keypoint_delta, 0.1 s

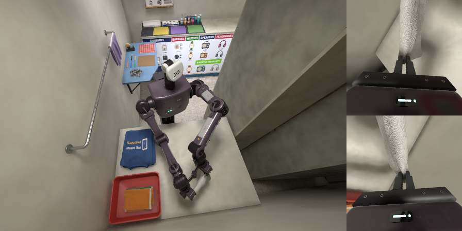R 100 981 -22, 34 87 -36, 64 -50 -59, 8. L 217 981 114, 33 87 -36, -64 49 59, 8. Base. Camera 1212, -1 85 52, 100 2 0

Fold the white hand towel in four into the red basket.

R507499498506494489498497493 L519499489508494490499497494 B500500500
